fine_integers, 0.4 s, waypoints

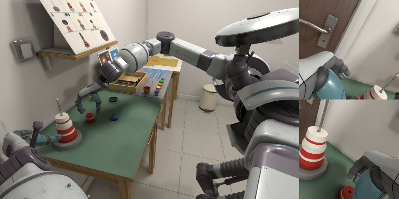R 823 -4 878, 3 6 -100, 98 17 4, 62, tips 21 17 153, 29 99 155, 6 99 155. L 830 281 946, 16 -85 -50, -98 -18 -2, 92, tips 21 -2 153, 30 -114 155, 6 -114 154. Base. Camera 358 620 1359, 19 -85 -49, -97 -23 3
82273,-421,87821,-20055,-23937,-1069,6163,2147,1709,15341,2945,9927,15481,571,9897,15479,82953,28121,94573,17460,-14715,10236,9164,2139,-177,15300,3019,-11355,15493,557,-11407,15437,0,0,0

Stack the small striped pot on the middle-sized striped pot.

83596,-1837,86314,-18149,-25668,65,6160,2143,1681,15342,2949,9900,15479,568,9873,15478,82952,28104,94564,17458,-14716,10234,9113,2146,-268,15301,3014,-11284,15490,560,-11420,15439,1,2,1
